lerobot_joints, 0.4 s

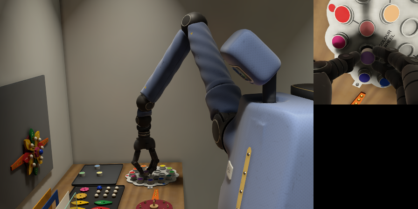R joints -1 136 -52 123 -26 17 -83, 339 -759 54, 1 -1 -100, -97 -24 0, 20, tips 0 -21 177, 15 21 178, -15 22 178. Torso joints 573. Base. Camera 522 941 707, -14 -97 -18, -99 15 -4
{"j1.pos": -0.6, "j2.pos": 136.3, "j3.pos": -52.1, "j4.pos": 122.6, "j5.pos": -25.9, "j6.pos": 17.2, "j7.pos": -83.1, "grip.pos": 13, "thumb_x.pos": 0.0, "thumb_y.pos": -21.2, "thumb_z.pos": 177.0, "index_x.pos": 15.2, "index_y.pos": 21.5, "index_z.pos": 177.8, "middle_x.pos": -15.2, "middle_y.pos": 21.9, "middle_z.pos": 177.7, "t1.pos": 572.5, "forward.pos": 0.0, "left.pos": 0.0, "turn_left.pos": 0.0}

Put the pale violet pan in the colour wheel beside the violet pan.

{"j1.pos": -1.0, "j2.pos": 135.9, "j3.pos": -51.8, "j4.pos": 122.5, "j5.pos": -26.0, "j6.pos": 16.9, "j7.pos": -83.0, "grip.pos": 3, "thumb_x.pos": 0.0, "thumb_y.pos": -16.0, "thumb_z.pos": 175.5, "index_x.pos": 15.2, "index_y.pos": 16.8, "index_z.pos": 176.5, "middle_x.pos": -15.2, "middle_y.pos": 17.7, "middle_z.pos": 176.5, "t1.pos": 572.5, "forward.pos": 0.0, "left.pos": 0.0, "turn_left.pos": 0.0}
